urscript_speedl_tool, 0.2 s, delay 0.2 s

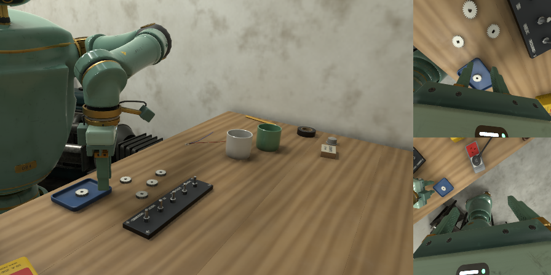R -416 97 488, 1 100 0, -78 0 -63, 110. L -185 334 616, -1 100 -1, 17 0 -98, 40. Camera 375, 2 35 94, 100 -6 0

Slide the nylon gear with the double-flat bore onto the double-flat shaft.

speedl(in_tool([0.000, 0.000, 0.000, 0.00, 0.00, 0.00]), a=5) # right
rq_move(0) # right
speedl(in_tool([0.098, 0.035, 0.007, 0.01, -0.02, -0.56]), a=5) # left
rq_move(156) # left
